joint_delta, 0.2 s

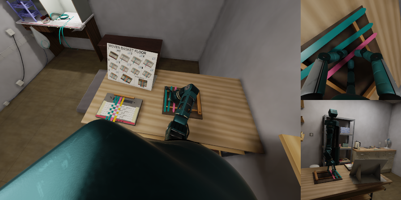R joints -18 30 70 35 -100 42, 557 243 32, 42 27 -87, 84 -49 25, 23, tips 0 -19 152, 17 10 152, -17 10 152. Torso joints 705. Base. Head 44 58. Camera 79 48 766, 38 37 -85, 70 -71 0

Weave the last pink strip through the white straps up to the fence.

R501500500500500499497t500502500i498499500m502499500 B500500500
